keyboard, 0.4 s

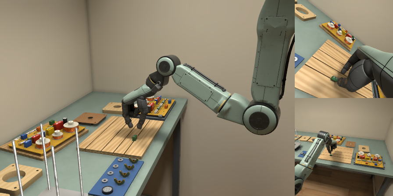R -51 427 1016, 0 100 1, -93 0 36, 5, tips 19 39 149, 21 74 150, 8 52 89, -13 49 80. Camera 503, 0 30 95, 100 1 0

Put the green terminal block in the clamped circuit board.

> a1 f8 s3 z2 thumb 0 -1 0 index 0 1 0
